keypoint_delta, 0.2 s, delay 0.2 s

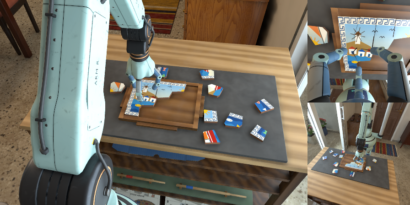R -69 648 638, 0 100 0, 77 0 -63, 64, tips 0 -40 147, 35 20 147, -35 20 147. Base. Camera 718, -4 75 66, 100 5 0

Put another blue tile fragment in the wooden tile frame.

R412502556506500499496500501t500500500i500500500m500500500
